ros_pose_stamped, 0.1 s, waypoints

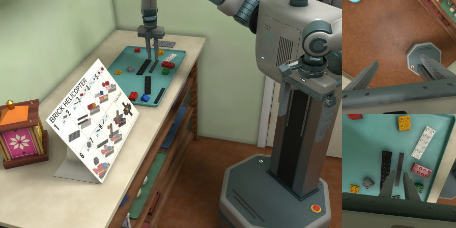R 325 -659 861, 0 0 -100, -69 72 0, 26. L 380 357 1106, 0 0 -100, 0 -100 0, 128. Base. Camera 1078 884 1757, -38 -71 -60, -86 51 -5
right_pose: {position: {x: 0.3249, y: -0.6590, z: 0.8611}, orientation: {x: -0.374, y: 0.927, z: -0.001, w: 0.001}}
right_gripper: {position: 0.0257}
left_pose: {position: {x: 0.3799, y: 0.3569, z: 1.1061}, orientation: {x: 1.000, y: 0.001, z: 0.000, w: 0.000}}
left_gripper: {position: 0.1280}
base: {forward: 0.0000, left: 0.0000, turn_left: 0.000}

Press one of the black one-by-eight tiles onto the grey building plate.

right_pose: {position: {x: 0.3250, y: -0.6589, z: 0.8369}, orientation: {x: -0.377, y: 0.926, z: 0.001, w: 0.002}}
left_pose: {position: {x: 0.3803, y: 0.3564, z: 1.1062}, orientation: {x: 1.000, y: 0.001, z: 0.000, w: 0.001}}
base: {forward: -0.0004, left: 0.0003, turn_left: -0.001}
